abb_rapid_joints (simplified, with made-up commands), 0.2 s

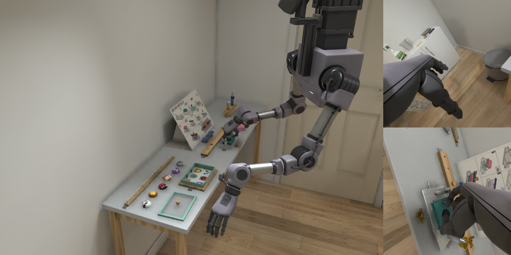R joints -19 20 104 -2 -59 5, 340 -432 50, -18 -32 -93, 98 -2 -18, 11, tips 16 28 108, 22 64 110, 5 44 74, -11 40 66, -27 38 59. L joints 22 10 69 -15 -62 44, 591 424 117, 2 0 -100, -74 -67 -1, 96, tips 15 12 123, 26 -105 124, 5 -106 125, -16 -106 122, -40 -102 103. Torso joints 647. Base. Camera 812 1447 1048, -10 -90 -43, -99 12 -2
T_ROB_R: MoveAbsJ [-19.5,19.5,104.2,-2.4,-59.0,5.0], v10, fine, tool0;
T_ROB_R: g_MoveTo 10.9;
T_ROB_R: Set_thumb [15.6,28.0,108.2];
T_ROB_R: Set_index [22.4,64.3,110.4];
T_ROB_R: Set_middle [5.0,43.6,74.2];
T_ROB_R: Set_ring [-11.3,40.4,65.7];
T_ROB_R: Set_little [-27.0,37.5,59.4];
T_ROB_L: MoveAbsJ [22.1,10.3,68.9,-15.2,-62.2,44.4], v10, fine, tool0;
T_ROB_L: g_MoveTo 96.0;
T_ROB_L: Set_thumb [15.0,12.0,123.1];
T_ROB_L: Set_index [25.9,-105.4,124.4];
T_ROB_L: Set_middle [5.0,-106.2,125.3];
T_ROB_L: Set_ring [-16.1,-106.3,121.7];
T_ROB_L: Set_little [-39.7,-102.0,103.2];
Set_torso [647.5];
Set_base [0.0,0.0,0.0];

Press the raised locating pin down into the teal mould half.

T_ROB_R: MoveAbsJ [-19.4,19.9,104.8,-2.1,-60.7,4.9], v30, fine, tool0;
T_ROB_R: g_MoveTo 15.5;
T_ROB_R: Set_thumb [15.7,28.1,108.2];
T_ROB_R: Set_index [23.3,73.1,114.5];
T_ROB_R: Set_middle [5.0,43.4,74.0];
T_ROB_R: Set_ring [-11.5,40.3,65.8];
T_ROB_R: Set_little [-27.6,37.4,58.6];
T_ROB_L: MoveAbsJ [22.1,10.3,69.0,-15.2,-62.3,44.4], v10, fine, tool0;
Set_base [0.1,0.0,0.0];
